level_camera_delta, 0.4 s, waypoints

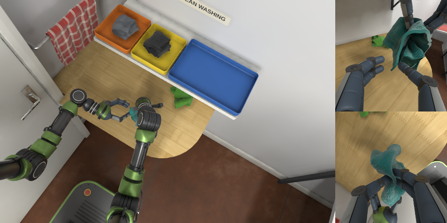R -1 1063 413, -4 97 23, 25 24 -94, 0, tips 0 -7 141, 12 9 145, -12 9 144. L -80 1122 438, 90 37 24, 25 0 -97, 30, tips 0 24 145, 12 -23 147, -12 -23 147. Base. Camera 1284, 11 93 36, 99 -11 0

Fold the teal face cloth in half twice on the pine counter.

R500500500500500500500t500519489i500482491m500483491 L510507501500500500499t500500500i500500500m500500500 B500500500
